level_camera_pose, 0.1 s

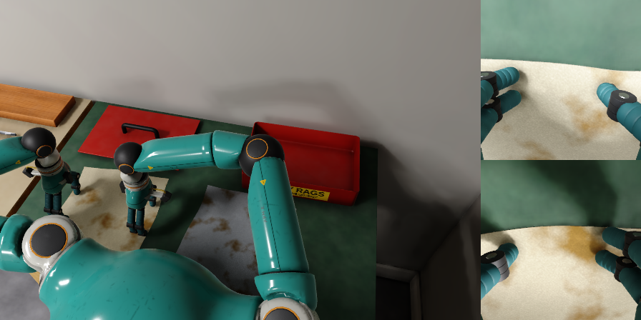R -243 907 589, -2 100 -1, -21 -1 -98, 73, tips 0 -48 145, 12 44 146, -12 40 146. L -461 908 634, -1 100 -1, 20 1 98, 69, tips 0 42 145, 12 -44 146, -12 -44 146. Base. Camera 924, 1 75 66, 100 -1 0
R439727397498600499479499402073t500500500i500500500m500500500 L385727408499600499520501598069t500500500i500500500m500500500 B500500500

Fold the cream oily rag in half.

R439729397499600499479499402036t500527496i500480498m500481497 L385728409499600499520501598009t500466491i500530495m500530495
